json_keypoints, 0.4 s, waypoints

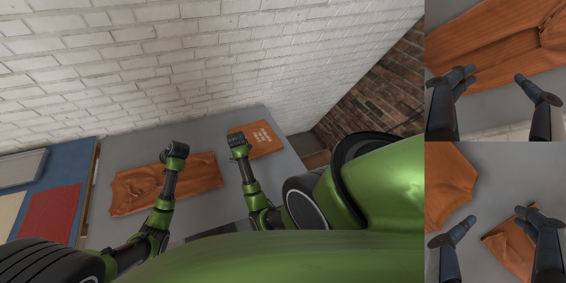R 433 -246 132, -14 0 -99, -87 48 12, 66, tips 0 -42 146, 12 41 146, -12 41 147. L 442 108 154, 1 -1 -100, 45 89 0, 67, tips 0 43 146, 12 -41 147, -12 -41 147. Base. Head -15 58. Camera 99 -19 901, 51 -14 -85, -26 -97 0
{"right": {"points": [449.7, -246.2, 250.9, 470.6, -266.8, 126.9, 396.1, -225.5, 137.2], "thumb": [0.0, -42.2, 145.6], "index": [11.5, 40.7, 146.4], "middle": [-11.5, 40.7, 146.5]}, "left": {"points": [440.8, 108.9, 273.6, 461.4, 146.6, 153.5, 422.1, 69.4, 153.7], "thumb": [0.0, 42.5, 145.8], "index": [11.5, -41.1, 146.9], "middle": [-11.5, -41.2, 146.9]}, "base": [0.0, 0.0, 0.000], "head": [-0.260, 1.013]}

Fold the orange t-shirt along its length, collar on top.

{"right": {"points": [458.2, -258.2, 251.4, 484.1, -285.7, 128.7, 422.1, -218.8, 134.7], "thumb": [0.0, -45.0, 145.6], "index": [11.5, 43.5, 146.4], "middle": [-11.5, 43.5, 146.5]}, "left": {"points": [424.8, 119.5, 269.3, 451.8, 152.6, 148.1, 430.7, 63.1, 154.0], "thumb": [0.0, 45.3, 145.8], "index": [11.5, -43.9, 146.9], "middle": [-11.5, -44.0, 146.9]}, "base": [0.0, -0.1, 0.000]}
